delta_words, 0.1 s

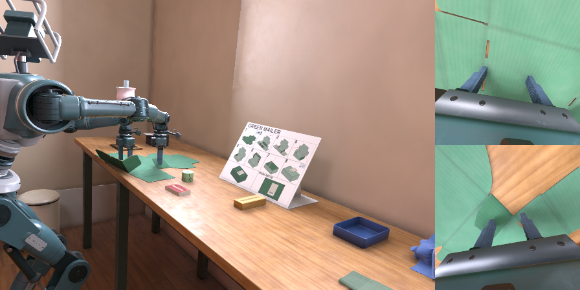R -252 404 1560, 0 100 0, 22 0 -98, 53. L -440 431 1628, 0 100 1, 68 0 -73, 83. Base. Camera 1226, 2 19 98, 100 -8 0

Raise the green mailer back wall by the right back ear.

R left 10 down 20 away 10 cw 7 open 1 L left 2 down 18 away 1 cw 1 tipleft 1 open 1 B500500500
